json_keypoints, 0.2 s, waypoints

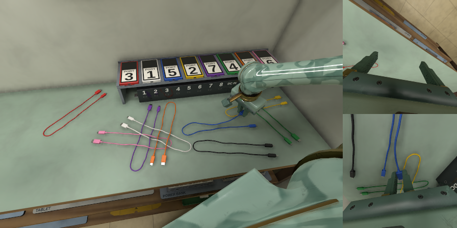R 350 -482 871, 3 -26 -97, 100 10 0, 15. L 425 362 986, 26 1 -97, 0 100 1, 110. Base. Head -29 52. Camera 131 -36 1368, 55 -30 -78, -48 -88 0
{"right": {"points": [346.1, -451.3, 986.6, 332.2, -484.1, 870.7, 366.9, -480.7, 870.8]}, "left": {"points": [393.6, 360.8, 1102.2, 424.7, 426.7, 986.8, 425.0, 296.7, 986.0]}, "base": [0.0, 0.0, 0.000], "head": [-0.501, 0.900]}

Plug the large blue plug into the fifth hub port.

{"right": {"points": [364.7, -419.7, 1006.1, 366.5, -452.4, 890.2, 385.3, -445.4, 890.3]}, "left": {"points": [393.9, 360.7, 1102.0, 424.9, 426.5, 986.5, 425.2, 296.5, 985.7]}, "base": [0.0, 0.1, 0.000], "head": [-0.499, 0.901]}
